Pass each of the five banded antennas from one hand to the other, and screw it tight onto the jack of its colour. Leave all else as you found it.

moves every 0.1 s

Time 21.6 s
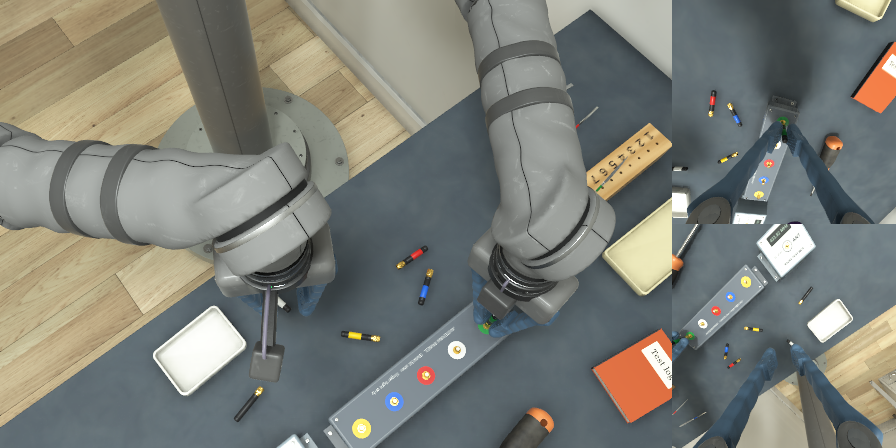C568 R482667295500600500401500485022e406623322 L542688296502600491571492430006e528619384

L500500500501549495500e501496499
L500500500502561494500
L500500500502569494500
L500500500502572494500
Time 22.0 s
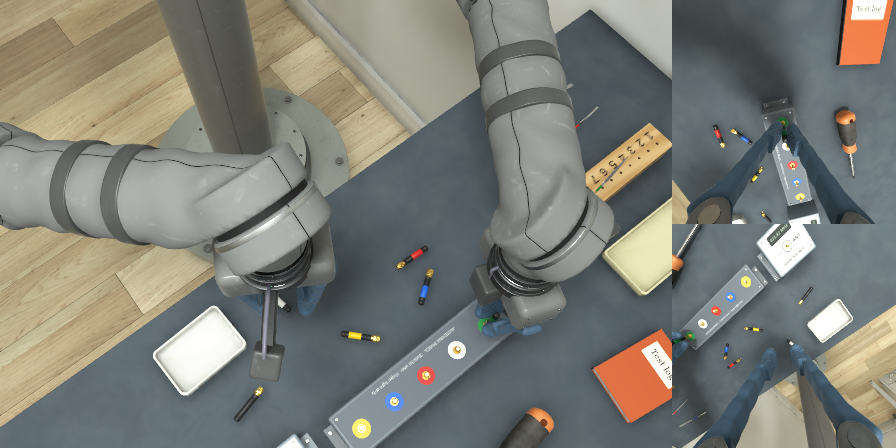C568 R482667295500600500401500485022e406623322 L542688296503600492519491402006e528618384

L500500500502574494500
L500500500501574493500
L500500500501575493500
L500500500502575493500
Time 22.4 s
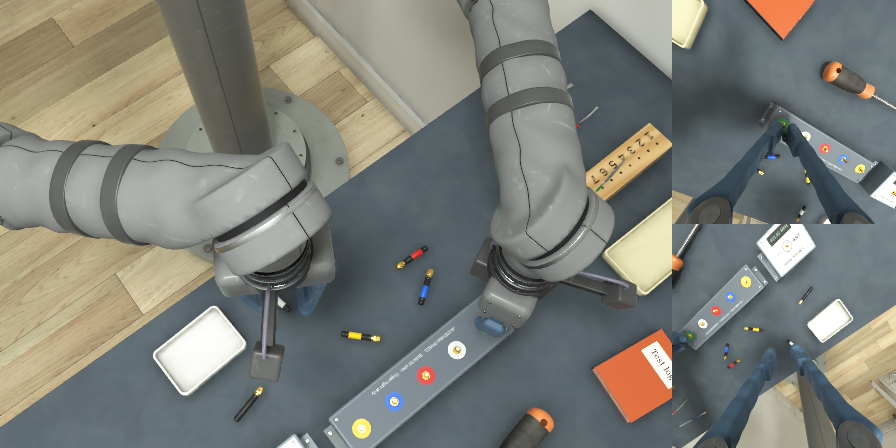C568 R482667295500600500401500485022e406623322 L542688296502600491444494418006e528619384

L500500499502575493500
L500500499502574493500
L500500499502574493500
L500500499502574493500
